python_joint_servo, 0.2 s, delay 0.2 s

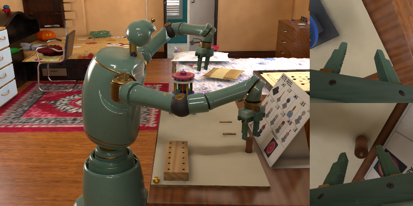R joints 104 38 -66 53 123 -133 -67, 669 -383 89, -1 0 -100, 78 62 -1, 52. L joints 149 44 -115 98 164 -118 46, 508 242 204, -12 0 -99, 67 74 -8, 52. Torso joints 163. Base. Camera 389 -1715 730, -7 93 -35, 100 7 -3
right.servo_j([1.807, 0.670, -1.157, 0.931, 2.150, -2.320, -1.173])
right.gripper.move(0.052)
left.servo_j([2.599, 0.763, -2.013, 1.709, 2.858, -2.061, 0.801])
left.gripper.move(0.052)
torso.move(0.163)
base.move(0.000, 0.000, 0.000)

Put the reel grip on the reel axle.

right.servo_j([1.695, 0.686, -1.125, 0.974, 2.030, -2.186, -1.245])
